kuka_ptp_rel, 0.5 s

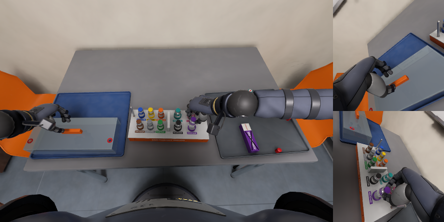R joints 79 56 -108 128 41 -41 44, 414 -109 848, 2 3 -100, 66 75 3, 6, tips 15 33 124, 16 61 125, 6 45 62, -10 43 56, -22 42 51. L joints 27 99 -59 132 34 -38 67, 386 379 865, 0 0 -100, -100 0 0, 26, tips 15 -26 124, 24 -67 125, 7 -67 126, -10 -40 66, -21 -39 60. Torso joints 679. Base. Head -1 58. Camera 120 0 1376, 53 -1 -85, -1 -100 0

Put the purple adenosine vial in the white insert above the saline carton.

R: PTP_REL {A1 -0.79, A2 -0.64, A3 -0.20, A4 -0.83, A5 -0.58, A6 -0.30, A7 -0.03}
R: GRIP(0.0)
L: PTP_REL {A1 -0.02, A2 -0.06, A3 0.03, A4 -0.11, A5 0.12, A6 0.04, A7 -0.12}
